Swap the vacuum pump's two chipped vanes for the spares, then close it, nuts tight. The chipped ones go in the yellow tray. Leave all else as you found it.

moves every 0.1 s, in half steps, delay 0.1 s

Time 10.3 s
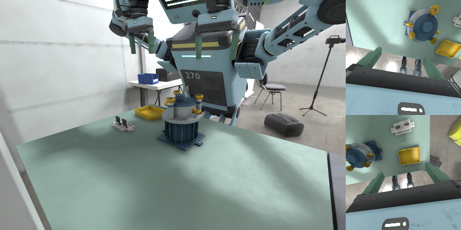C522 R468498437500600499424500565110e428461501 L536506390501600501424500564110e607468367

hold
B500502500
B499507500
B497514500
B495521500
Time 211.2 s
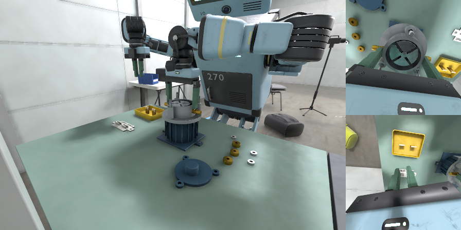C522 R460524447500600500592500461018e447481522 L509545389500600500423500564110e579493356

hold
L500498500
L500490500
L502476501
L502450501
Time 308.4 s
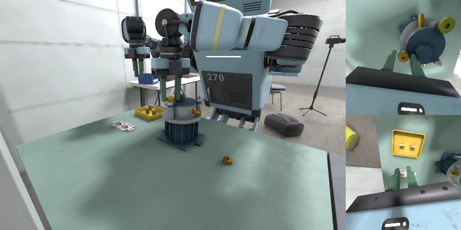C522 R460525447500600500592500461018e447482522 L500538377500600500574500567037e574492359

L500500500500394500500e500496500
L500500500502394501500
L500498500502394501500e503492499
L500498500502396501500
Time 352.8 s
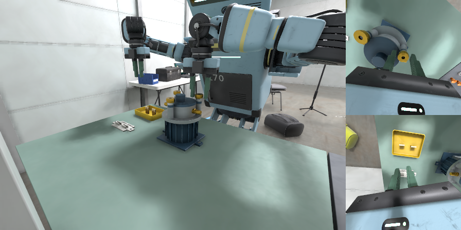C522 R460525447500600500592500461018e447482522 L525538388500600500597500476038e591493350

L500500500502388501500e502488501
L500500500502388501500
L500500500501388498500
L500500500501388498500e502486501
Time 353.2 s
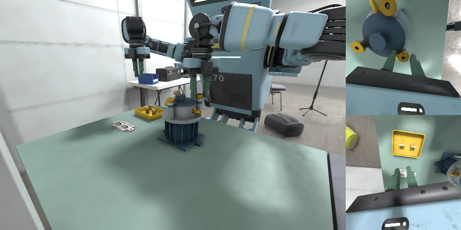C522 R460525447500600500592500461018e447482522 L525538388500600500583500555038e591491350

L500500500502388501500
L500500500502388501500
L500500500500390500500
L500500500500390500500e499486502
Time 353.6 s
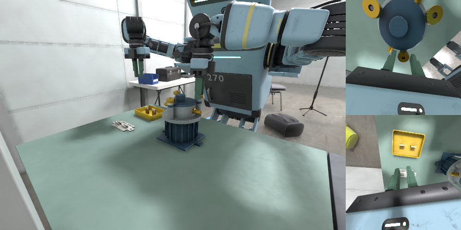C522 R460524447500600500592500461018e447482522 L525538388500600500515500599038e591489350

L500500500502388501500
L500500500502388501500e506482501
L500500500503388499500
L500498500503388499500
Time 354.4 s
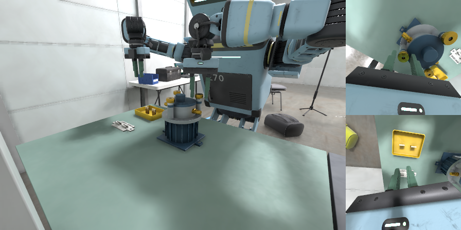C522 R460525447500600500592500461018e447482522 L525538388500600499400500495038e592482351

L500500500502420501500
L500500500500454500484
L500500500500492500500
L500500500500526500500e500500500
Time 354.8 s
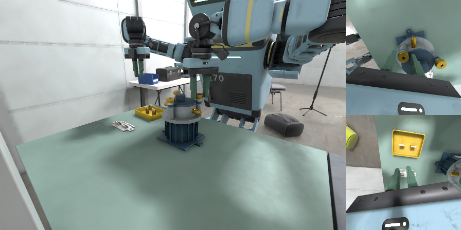C522 R460524447500600500592500461018e447482522 L525538388500600500409500458028e592481351

L500500500500564500500
L500500500500596500500
L500500500500610500500e499512497
L500500500498612499500
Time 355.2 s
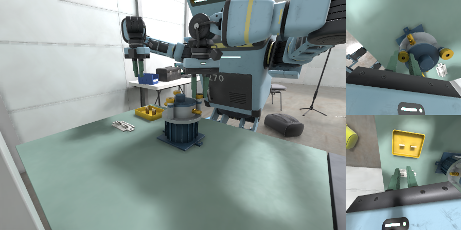C522 R460525447500600500592500461018e447482522 L525538388500600500400500510028e592483351

L500500500497612501500
L500500500499612502500e499516497
L500500500500612500500
L500500500498610499500e496510500
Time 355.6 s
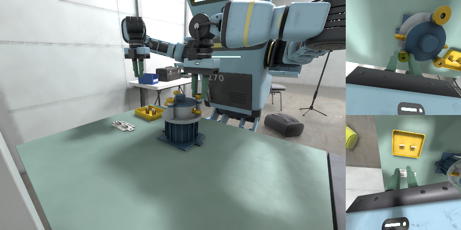C522 R460525447500600500592500461018e447482522 L525538388500600500440500580028e592487350

L500500500497610501500
L500500500499612502500
L500500500498612499500e498508499
L500500500497612501500
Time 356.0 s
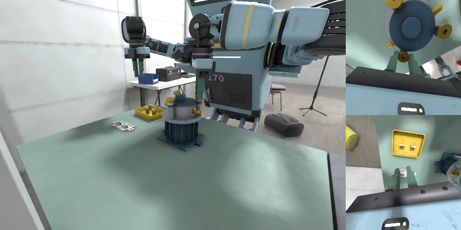C522 R460525447500600500592500461018e447482522 L525538388500600501519499598028e591489350

L500500500497612501500
L501500498497612501500e501508498
L501500498497612501500
L501500498497612501500
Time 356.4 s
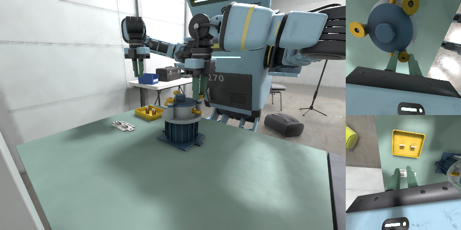C522 R460525447500600500592500461018e447482522 L525538388500600501590499543028e591492350

L501500498497612501500e497506501
L501500498499612502500
L501500498499612502500
L501500498499610502500e497504501
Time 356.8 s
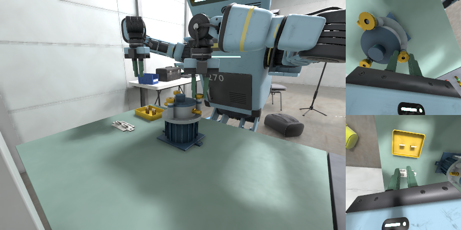C522 R460524447500600500592500461018e447482522 L525538388501600501596500472028e590494350

L501500498499610502500
L501500498499612502500
L501500498499612502500
L501500498499606502500e500504500
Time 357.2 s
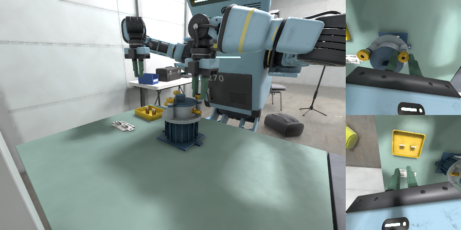C522 R460525447500600500592500461018e447482522 L525538388501600501544500410028e590496350

L501500498499580502500
L501500498499548502500
L501500498499522502500
hold
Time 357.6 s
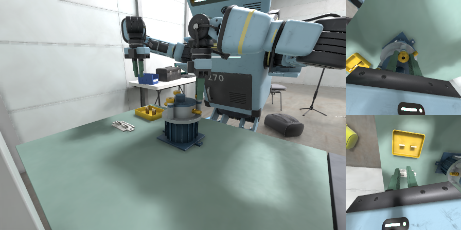C522 R460525447500600500592500461018e447482522 L525538388500600500494501400028e590496350

hold
L501498498500486500510
L501498498500466500500
L500500500500434500500
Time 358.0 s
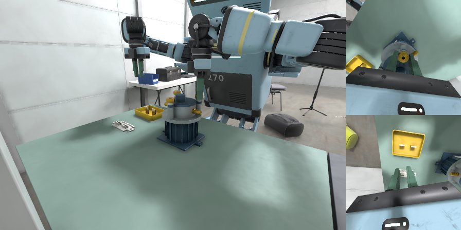C522 R460525447500600500592500461018e447482522 L525538388500600500500500400036e590496350

L499500502500404500500e503490499
L499500502500390500500
L500500500500388500500
L500500500502388501500e502488501
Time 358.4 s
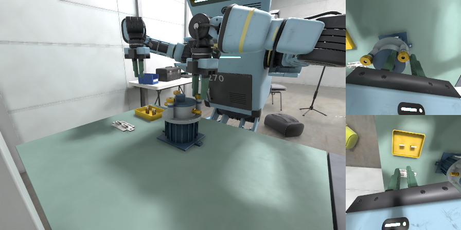C522 R460525447500600500592500461018e447482522 L525538388500600500572500431038e590495350

L500500500502388501500
L500500500501388498500
L500502500501390498500
L500500500502390501500e502488501
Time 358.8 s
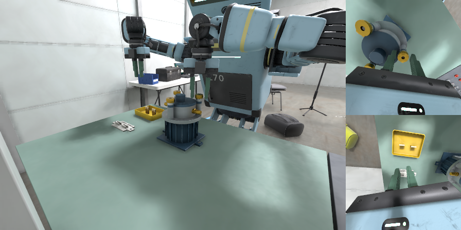C522 R460525447500600500592500461018e447482522 L525538388500600500600500507038e591493350

L500500500502388501500
L500500500500388500500
L500500500500388500500e502488501
L500500500502388501500
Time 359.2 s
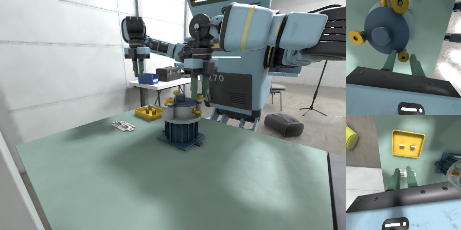C522 R460524447500600500592500461018e447482522 L525538388500600500570500572038e591490350

L500500500502388501500
L500500500503388499500e502486501
L500500500503388499500
L500500500500388500500
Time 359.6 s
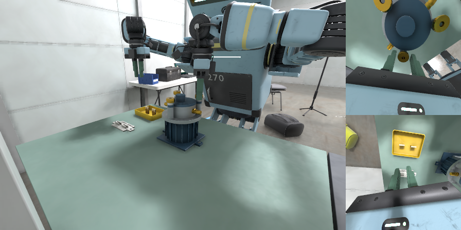C522 R460525447500600500592500461018e447482522 L525538388500600500483500599038e592488350

L500500500500390500500e501486503
L500498500502390501500
L500500500502388501500
L500500500503388499500e501486503
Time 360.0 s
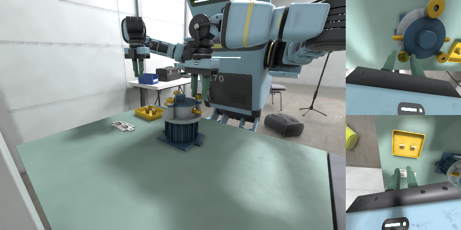C522 R460524447500600500592500461018e447482522 L525538388499600500416500554038e592486350

L500500500501388498500
L500500500500388500500
L500500500500394500500e503482504
L500500500502422501500
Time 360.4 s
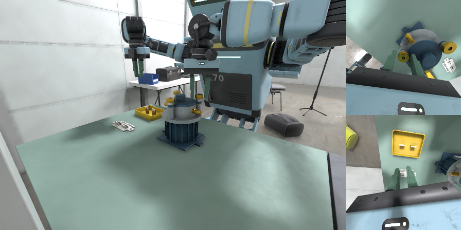C522 R460525447500600500592500461018e447482522 L525538388500600500401500485038e592482351

L500500500500454500484
L500500500500492500500
L500500500500524500500
L500500500500564500500
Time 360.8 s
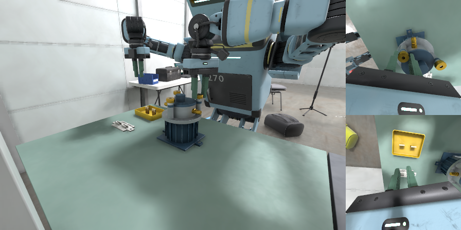C522 R460524447500600500592500461018e447482522 L525538388500600500408500462028e592482351

L500500500500596500500e499510497
L500500500499610502500
L500500500499612502500
L500500500500612500500e499514497
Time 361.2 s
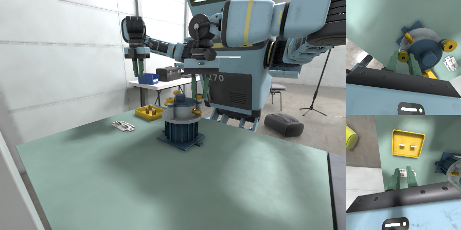C522 R460525447500600500592500461018e447482522 L525538388500600500408500540028e592485351

L500500500500610500500
L500500500499610502500
L500500500497612501500e499512497
L500500500498612499500
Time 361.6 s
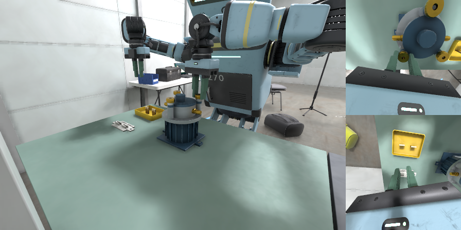C522 R460525447500600500592500461018e447482522 L525538388499600500467500594028e592488350

L500500500498612499500
L500500500497612501500e498510499
L500500500497612501500
L500500500497612501500e501508498
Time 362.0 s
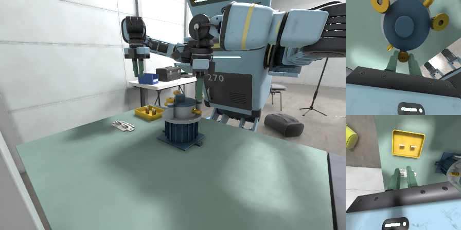C522 R460525447500600500592500461018e447482522 L525538388500600501548500588028e591491350

L500500500497612501500
L500500500497612501500e497504501
L500500500499612502500
L501500498499612502500
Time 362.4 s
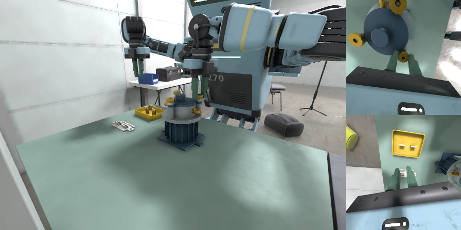C522 R460524447500600500592500461018e447482522 L525538388500600501597499524028e591492350

L501500498499612502500
L501500498499612502500e497504501
L500500500499612502500
L500500500499612502500
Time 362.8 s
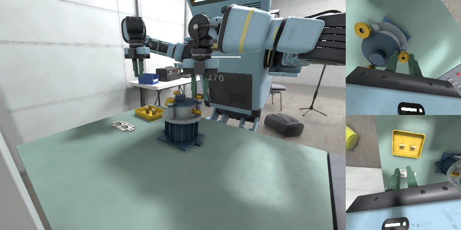C522 R460525447500600500592500461018e447482522 L525538388501600501583500444028e590494350

L501500498499612502500e500504500
L501500498499610502500
L501500498499606502500
L501500498499580502500
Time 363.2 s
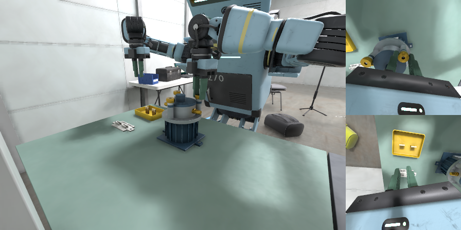C522 R460524447500600500592500461018e447482522 L525538388501600500526500403028e590496350

L501500498499548502500
L501500498498522499500
L501500498498506499500
hold
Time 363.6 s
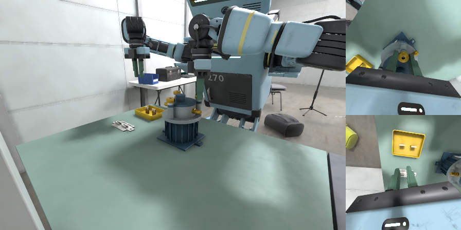C522 R460525447500600500592500461018e447482522 L525538388501600500494500400028e590497350

hold
L501500498500486500510
L501500498500468500500e503492499
L500500500500436500500
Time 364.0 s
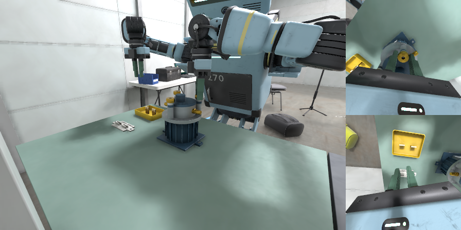C522 R460525447500600500592500461018e447482522 L525538388500600501505501400038e590496350

L499498502500410500500
L499500502500398500500e503492499
L500500500500394500500
L500500500500394500500
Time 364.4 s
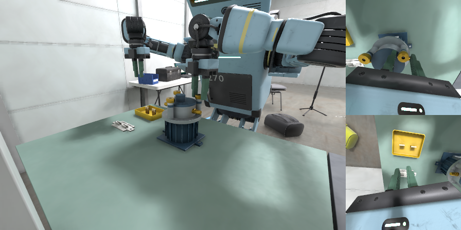C522 R460525447500600500592500461018e447482522 L525538388500600500569500428038e590495350

L500500500502396501500e502488501
L500500500502396501500
L500500500501394498500
L500500500501394498500
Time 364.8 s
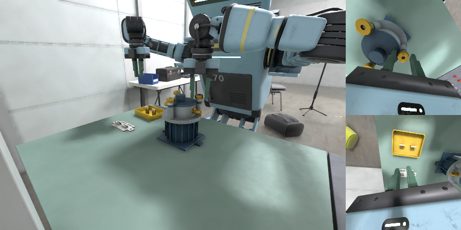C522 R460524447500600500592500461018e447482522 L525538388500600500600500498038e591493350

L500500500502394501500e502488501
L500500500502396501500
L500500500500396500500
L500500500500394500500
